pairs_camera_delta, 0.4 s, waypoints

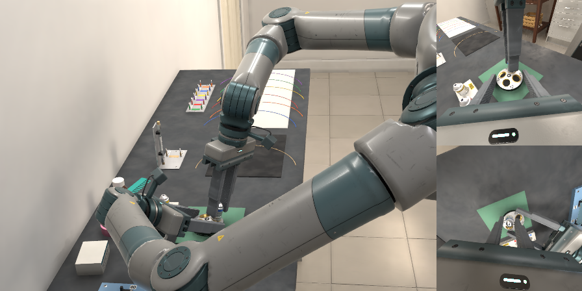R -1 141 1400, -18 91 37, -60 20 -78, 31. L -28 170 1401, 66 18 73, 68 29 -68, 75. Base. Camera 1650, -7 -89 -45

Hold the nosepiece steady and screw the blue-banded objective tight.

R: position x=+0 y=+0 z=+0 rotation rx=+11.2 ry=-54.9 rz=-22.7 grip=-4 | L: position x=+0 y=+0 z=+0 rotation rx=-0.1 ry=+0.1 rz=+0.0 grip=-7 | base forward=+0 left=+0 turn_left=+0.0
